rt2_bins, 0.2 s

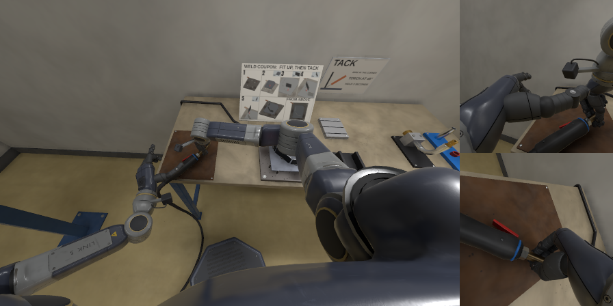R 562 -34 32, -16 -18 -97, 95 25 -20, 0, tips 15 44 122, 24 50 125, 5 41 120, -11 43 56, -22 42 51. L 475 126 131, 67 -43 -61, -74 -31 -60, 71, tips 102 -18 85, 24 -130 110, 4 -78 125, -12 -78 122, -29 -79 109. Base. Camera 104 -22 648, 56 -17 -81, -29 -96 0

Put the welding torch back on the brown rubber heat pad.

0 128 129 122 135 132 128 255 127 127 129 128 128 128 128 128 128 128 128 128 128 128 128 128 128 128 128 128 128 67 128 128 128 128 128 128 128 128 128 128 128 128 128 128 128 128 128 128
